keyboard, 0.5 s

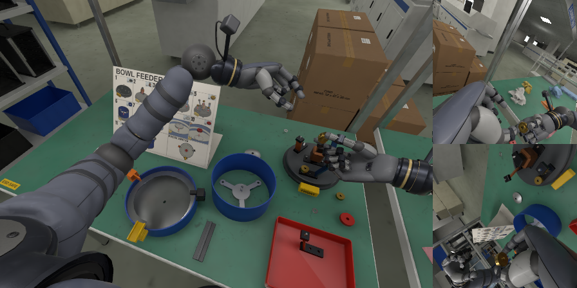R 242 323 305, -86 -35 38, -15 88 46, 11, tips 15 28 124, 15 64 125, 7 45 63, -10 43 56, -22 42 51. L 171 260 368, 69 43 -59, -67 5 -75, 23, tips 15 -21 124, 15 -73 125, 7 -44 74, -10 -41 66, -21 -39 60. Base. Head 20 48. Camera 1439, 0 74 67, 100 0 0

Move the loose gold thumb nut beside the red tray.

R> a1 f42 s4 i20 q16 l23 x11 thumb 0 1 0 index 0 -1 0
